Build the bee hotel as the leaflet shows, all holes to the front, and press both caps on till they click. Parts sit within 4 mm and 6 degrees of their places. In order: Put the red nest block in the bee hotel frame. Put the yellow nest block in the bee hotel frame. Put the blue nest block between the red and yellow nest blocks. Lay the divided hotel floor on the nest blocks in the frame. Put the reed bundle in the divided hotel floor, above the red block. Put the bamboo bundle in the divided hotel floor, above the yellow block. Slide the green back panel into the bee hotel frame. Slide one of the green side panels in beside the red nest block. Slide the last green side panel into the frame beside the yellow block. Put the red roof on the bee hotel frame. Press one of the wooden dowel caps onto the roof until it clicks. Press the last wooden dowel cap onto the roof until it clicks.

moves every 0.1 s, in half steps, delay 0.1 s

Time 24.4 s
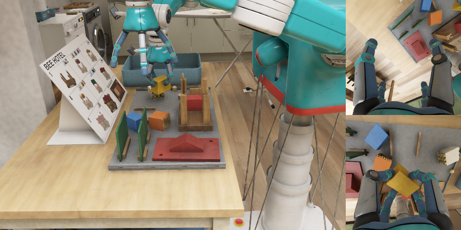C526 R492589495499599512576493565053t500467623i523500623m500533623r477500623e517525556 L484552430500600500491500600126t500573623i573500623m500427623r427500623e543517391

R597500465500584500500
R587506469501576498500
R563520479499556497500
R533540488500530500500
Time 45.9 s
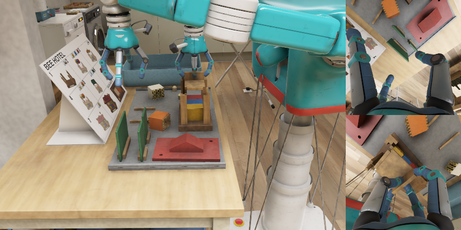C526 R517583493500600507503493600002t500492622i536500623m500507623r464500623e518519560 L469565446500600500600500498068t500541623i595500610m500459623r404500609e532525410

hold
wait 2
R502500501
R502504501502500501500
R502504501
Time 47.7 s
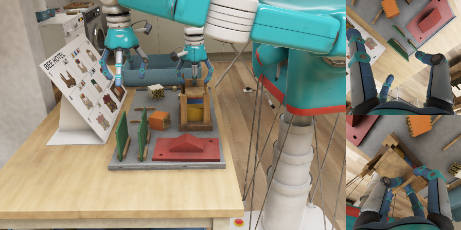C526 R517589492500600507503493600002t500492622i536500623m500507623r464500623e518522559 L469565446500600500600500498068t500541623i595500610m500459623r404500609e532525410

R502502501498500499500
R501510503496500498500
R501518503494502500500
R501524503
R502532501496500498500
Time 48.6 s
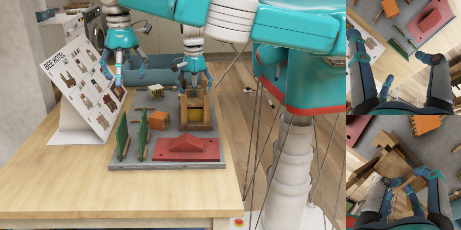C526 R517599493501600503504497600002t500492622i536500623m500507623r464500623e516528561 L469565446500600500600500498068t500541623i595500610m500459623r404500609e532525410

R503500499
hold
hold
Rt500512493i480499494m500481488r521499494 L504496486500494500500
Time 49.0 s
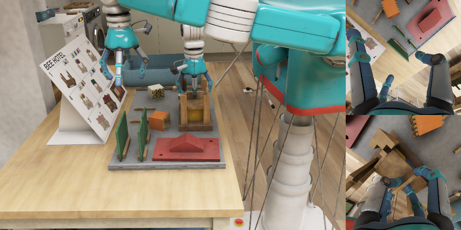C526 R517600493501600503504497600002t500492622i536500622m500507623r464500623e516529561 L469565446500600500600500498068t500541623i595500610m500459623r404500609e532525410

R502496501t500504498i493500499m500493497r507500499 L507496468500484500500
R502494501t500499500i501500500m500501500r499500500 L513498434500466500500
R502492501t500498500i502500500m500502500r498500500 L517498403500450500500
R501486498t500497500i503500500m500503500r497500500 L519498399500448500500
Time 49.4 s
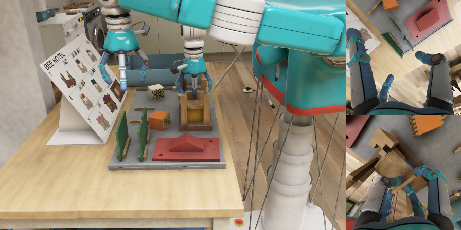C526 R517600493501600503504497600006t500490623i537500623m500509624r462500623e516529561 L471565436500600500599500516068t500541623i595500610m500459623r404500609e534525405

R501474498t500496499i504500500m500504499r496500500e505480498 L517496418500456500500e529490447
R500448500501498503500t500480500i511500500m500519499r489500500 L511498453500474500500e517494470
R496430498501492503500t500476500i519500500m500530499r481500500 L504496480
R478440491498472506500t500473500i520500500m500531500r480500500
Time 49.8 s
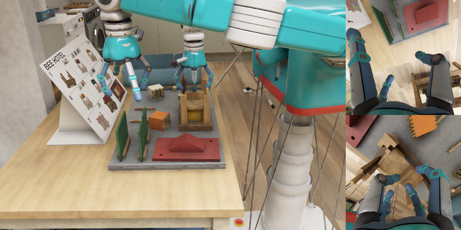C526 R517592492500600503502497600028t500478623i545500623m500519623r455500623e517525561 L473565421500600501591500541068t500541623i595500610m500459623r404500609e539524393

R455464483497450507500t500482500i512500500m500521500r488500500
R439484474495432511500i503500500r497500500
R431494469495420513500i497500500r503500500
R426496469492416514500i494500500r506500500
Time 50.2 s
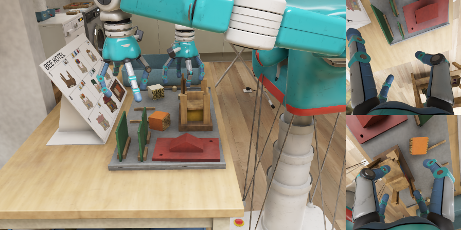C526 R506586488494600499464499593075t500456623i559500623m500544623r441500623e517523560 L473565421500600501591500541068t500541623i595500610m500459623r404500609e539524393

R425500471488416512500i493500500r507500500
R431512473487420510500i493500500r507500500
R440530477489430506500i493500500r507500500
R461556484494454504500i493500500r507500500
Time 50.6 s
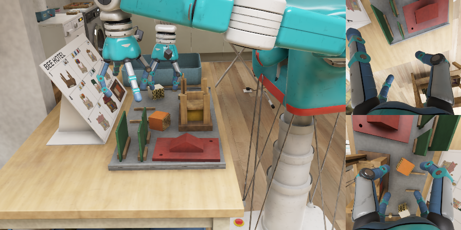C526 R491588482491599486418500557076t500455623i551500623m500544623r449500623e516530558 L473565421500600500591500541068t500541623i595500610m500459623r404500609e539524393

R483574493497478503500r506500500
R497556497
R500524500499498502500i498500500
R502504501
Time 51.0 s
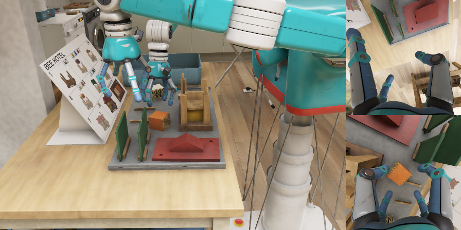C526 R487601480492598482410501544076t500455623i546500623m500544623r455500623e515539557 L473565421500600500591500541068t500541623i595500610m500459623r404500609e539524393

hold
hold
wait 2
R502514501498500499500t500502500i497500500m500496500r503500500
R502532501t500508500i489500499m500489499r511500499
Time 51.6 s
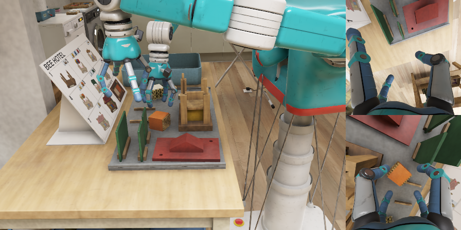C526 R487601480492598482410500543076t500455623i545500623m500544623r455500623e515540557 L473565421500600500591500541068t500541623i595500610m500459623r404500609e539524393

R504546502t500503500i496500500m500495500r504500500
R502550501t500499500i501500500m500502500r499500500
R502548501t500497500
R502538501
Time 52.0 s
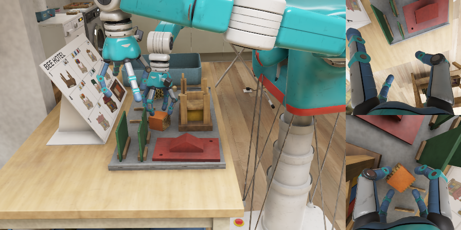C526 R487610480492598482410501543067t500459623i540500623m500539623r461500623e515545557 L473565421500600500591500541068t500541623i595500610m500459623r404500609e539524393

R503522499497500501500
hold
hold
hold
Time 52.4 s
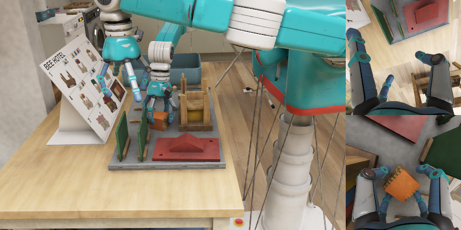C526 R487616480492598481410501543072t500457623i542500623m500542623r458500623e515549557 L473565421500600500591500541068t500541623i595500610m500459623r404500609e539524393

Rt500504500i496500500m500496500r504500500
Rt500505500i495500500m500495500r505500500
Rt500505500i495500500m500495500r505500500
Rt500505500i495500500m500495500r505500500
Rt500505500i495500500m500495500r505500500
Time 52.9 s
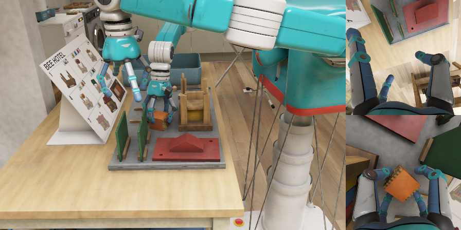C526 R487616480492598481410501543063t500462623i538500623m500538623r462500623e515549557 L473565421500600500591500541068t500541623i595500610m500459623r404500609e539524393

Rt500505500i495500500m500495500r505500500
Rt500505500i495500500m500495500r505500500
Rt500501500i495500500m500499500r501500500
Ri495500500
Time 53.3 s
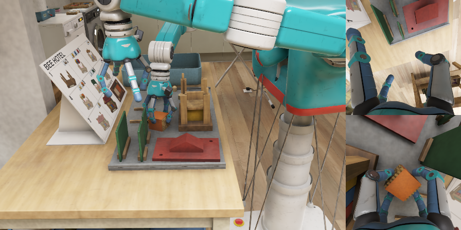C526 R487616480492598481410501543056t500466624i533500623m500535623r466500624e515549557 L473565421500600500591500541068t500541623i595500610m500459623r404500609e539524393

Ri495500500
Rt500502499i499500499m500498499r502500499
Rt500506498i495500498m500492498r508500498
Rt500509498i490500497m500487497r513500497
Rt500511497i486500496m500485496r516500496
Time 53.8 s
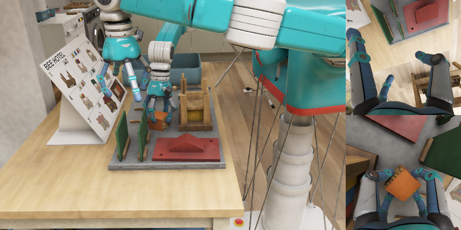C526 R487616480492598481410501543055t500467623i530500623m500534623r466500623e515549557 L473565421500600500591500541068t500541623i595500610m500459623r404500609e539524393

R502496501r515500496
R502488501r514500496
R500474500
R502450501
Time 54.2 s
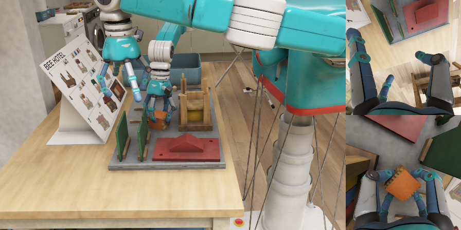C526 R487615480492598481410501543053t500467623i529500623m500534623r467500623e515548557 L473565421500600500591500541068t500541623i595500610m500459623r404500609e539524393

R504426502
R508412506500498500500
R521412513502492501500
R548420531502482501500
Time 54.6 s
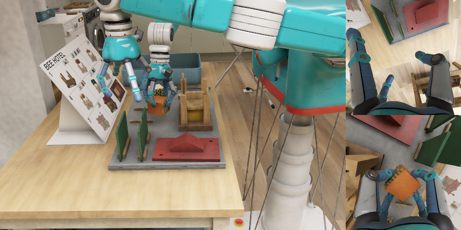C526 R488600481492598481409501542053t500467623i529500623m500534623r467500623e514541559 L473565421500600500591500541068t500541623i595500610m500459623r404500609e539524393

R578436548500470500500
R595452562500462500500e505464576
R600464566501460498500e509472577
R591472558501464498500e510482565
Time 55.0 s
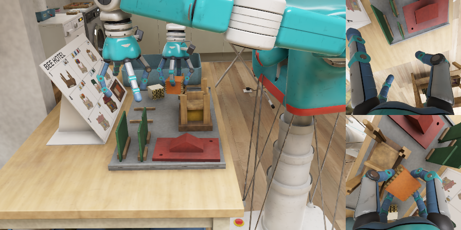C526 R504588492496598479402500521053t500467623i529500623m500534623r467500623e515532572 L473565421500600500591500541068t500541623i595500610m500459623r404500609e539524393

R572480546500472500500e509488545
R541486526500484500500
R518492510501494498500
hold
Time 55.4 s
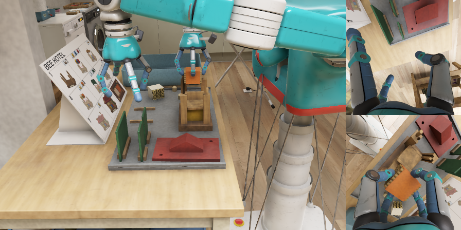C526 R517584500500598479400500504053t500467623i529500623m500534623r467500623e517528582 L473565421500600500591500541068t500541623i595500610m500459623r404500609e539525393

hold
hold
R502498501
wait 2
R501500503502498501500
R503502503504498502500
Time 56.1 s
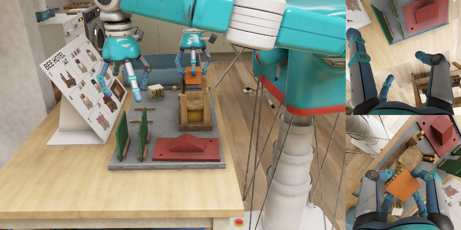C526 R517584500500598479400501504053t500467623i529500623m500534623r467500623e517528582 L473565421500600500591500541068t500541623i595500610m500459623r404500609e539524393

R504506502
R504512502
R502520501
R502528501
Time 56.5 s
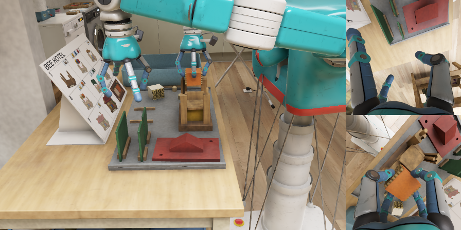C526 R517586500500598481400501503053t500467623i529500623m500534623r467500623e517529582 L473565421500600500591500541068t500541623i595500610m500459623r404500609e539524393

R502536501
R502540501
R502532501
R503522499
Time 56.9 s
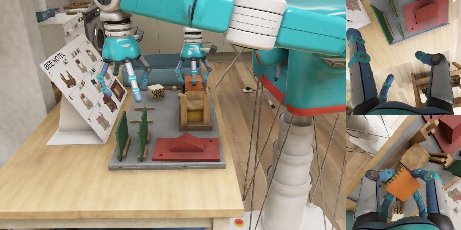C526 R517594500500598481400501503053t500467623i529500623m500534623r467500623e516533582 L473565421500600500591500541068t500541623i595500610m500459623r404500609e539524393

R503510499
R502504501
hold
hold
